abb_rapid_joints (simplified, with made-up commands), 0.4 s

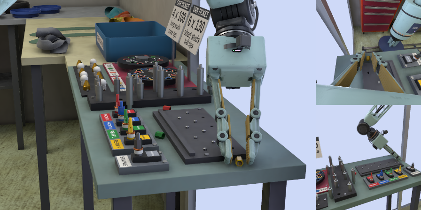R joints 44 57 78 -20 87 -20, 474 -582 829, -69 18 -70, 26 97 0, 29. Torso joints 18. Camera -410 -229 1208, 93 -20 -29, -21 -98 0
MoveAbsJ [43.6,56.6,78.1,-20.0,87.0,-19.9], v10, fine, tool0;
g_MoveTo 29.2;
Set_torso [17.7];

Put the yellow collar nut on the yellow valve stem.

g_MoveTo 10.2;
